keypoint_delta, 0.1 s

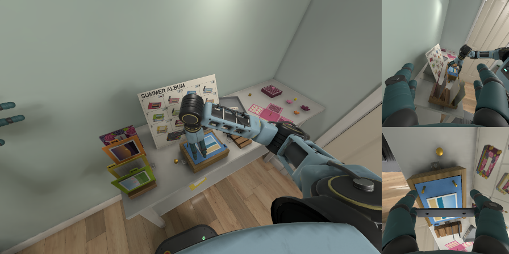R 16 479 331, 6 98 16, -34 -13 93, 97, tips 19 -59 133, 19 54 134, -19 66 131, -19 -65 131. L -428 228 213, 83 15 53, 55 -26 -79, 112, tips 19 66 131, 19 -66 131, -19 -66 131, -19 66 131. Base. Head -20 49. Camera 591, 0 75 66, 100 0 0

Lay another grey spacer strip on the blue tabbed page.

R465512489539486501518509484t500499500i500500500m500491503r500509503 L500500500500500500500500500 B500500500
